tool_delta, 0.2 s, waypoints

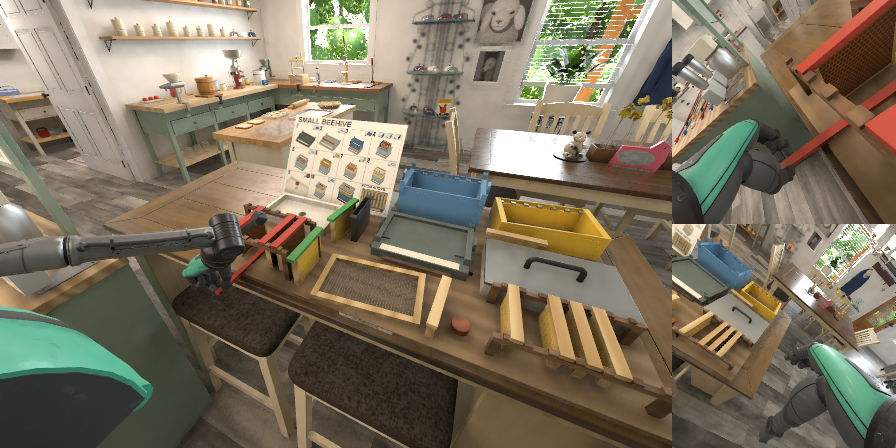R 512 143 51, 0 100 -1, 44 1 90, 96, tips 15 -12 123, 21 106 124, 4 106 125, -13 107 122, -28 104 102. L -281 473 437, 1 100 0, 89 -1 -46, 11, tips 16 -35 124, 24 -61 125, 6 -60 125, -10 -41 58, -22 -42 52. Base. Head 26 32. Camera 1410, -1 56 83, 100 2 0

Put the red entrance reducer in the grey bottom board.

R500500500t500500500 L485501500500500500489t500496499i500502499m501503499r500500500l500500500 B500500500
